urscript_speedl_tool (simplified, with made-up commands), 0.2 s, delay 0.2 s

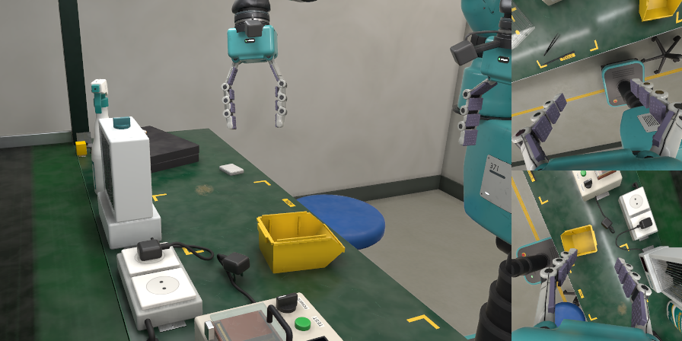R 5 226 871, 6 95 -31, -98 12 18, 75. L 345 216 656, 0 100 0, -32 0 95, 116. Camera 478, 1 35 94, 100 -3 0

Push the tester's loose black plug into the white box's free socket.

right: speedl(in_tool([0.060, 0.030, 0.061, 0.16, 0.14, -0.69]), a=5)
right: rq_move(108)
left: speedl(in_tool([0.000, 0.000, 0.000, 0.00, 0.00, 0.00]), a=5)
left: rq_move(0)
